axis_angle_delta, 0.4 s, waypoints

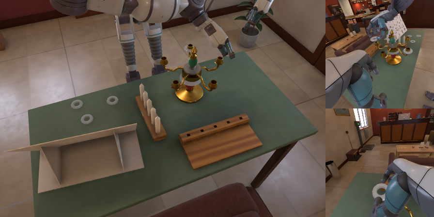R 575 236 280, 5 57 -82, 100 -8 1, 30, tips 24 24 135, 24 92 137, 9 56 79. L 388 448 261, -22 -26 -94, -78 63 0, 40, tips 22 -16 146, 22 -99 147, 8 -54 93. Base. Camera 1267 -291 941, -58 20 -79, 32 95 0

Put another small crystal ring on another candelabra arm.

right position: -5.6 2.3 -5.3; rotation: -0.31 -0.83 -0.47 0.5; gripper: 1.5; thumb: 0.1 1.1 -0.3; index: 0.1 -1.0 -0.3; middle: 0.0 0.0 0.0
left position: 0.0 -0.1 0.1; rotation: -0.12 -0.97 0.20 0.1; gripper: 4.0; thumb: 0.0 0.0 0.0; index: 0.0 0.0 0.1; middle: 0.0 0.0 0.0
base: 0.0 0.0 0.0
